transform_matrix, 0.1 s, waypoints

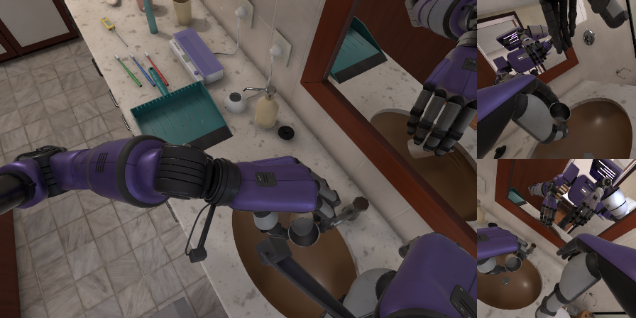R 680 30 290, 0 0 -100, 100 0 0, 168, tips 26 -19 216, 37 182 218, 7 183 219, -22 184 213, -49 181 180. L 718 183 98, 27 -33 -90, -87 31 -38, 61, tips 28 -39 217, 37 -126 220, 7 -126 219, -22 -121 213, -48 -124 191. Camera 471 115 780, 27 39 -88, 85 -52 4
right matrix: 0.001 1.000 -0.001 0.680 1.000 -0.001 -0.001 0.030 -0.001 -0.001 -1.000 0.290; gripper: 0.168; thumb: 0.026 -0.019 0.216; index: 0.037 0.182 0.218; middle: 0.007 0.183 0.219; ring: -0.022 0.184 0.213; little: -0.049 0.181 0.180
left matrix: -0.403 -0.873 0.274 0.718 -0.892 0.308 -0.331 0.183 0.205 -0.378 -0.903 0.098; gripper: 0.061; thumb: 0.028 -0.039 0.217; index: 0.037 -0.126 0.220; middle: 0.007 -0.126 0.219; ring: -0.022 -0.121 0.213; little: -0.048 -0.124 0.191

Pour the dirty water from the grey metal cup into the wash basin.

right matrix: 0.001 1.000 0.000 0.680 1.000 -0.001 0.000 0.030 0.000 0.000 -1.000 0.289
left matrix: -0.442 -0.837 0.322 0.718 -0.888 0.358 -0.288 0.184 0.126 -0.413 -0.902 0.096; gripper: 0.046; thumb: 0.029 -0.054 0.215; index: 0.037 -0.115 0.218; middle: 0.007 -0.122 0.218
